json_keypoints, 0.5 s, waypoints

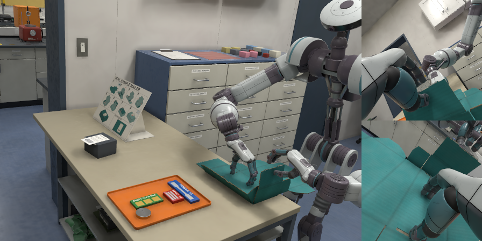R 557 21 22, 0 1 -100, -12 99 1, 90, tips 21 3 153, 30 113 154, 6 113 154. L 559 198 160, 13 -80 -58, -10 57 -81, 29, tips 22 -33 153, 30 -83 155, 6 -83 154. Base. Camera 1571 1039 759, -51 -79 -33, -85 51 9
{"right": {"points": [557.2, 19.3, 142.4, 563.9, -33.9, 21.8, 551.0, 75.1, 23.0], "thumb": [21.4, 2.8, 153.2], "index": [30.0, 112.9, 154.3], "middle": [5.8, 113.1, 154.4]}, "left": {"points": [543.4, 294.9, 229.3, 557.1, 212.6, 139.6, 561.9, 184.4, 179.9], "thumb": [22.0, -33.3, 152.5], "index": [30.2, -83.4, 154.6], "middle": [6.1, -82.9, 154.4]}, "base": [0.0, 0.0, 0.000]}

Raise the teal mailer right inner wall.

{"right": {"points": [557.7, 17.4, 131.6, 562.5, -28.1, 10.9, 551.4, 66.0, 12.2], "thumb": [21.3, 9.0, 153.9], "index": [29.9, 113.6, 154.3], "middle": [5.8, 110.1, 155.3]}, "left": {"points": [545.5, 284.4, 261.7, 559.9, 219.2, 159.1, 567.6, 185.6, 192.9], "thumb": [21.0, -33.9, 153.7], "index": [30.2, -83.6, 154.7], "middle": [6.1, -82.0, 153.8]}, "base": [0.0, -0.1, 0.000]}
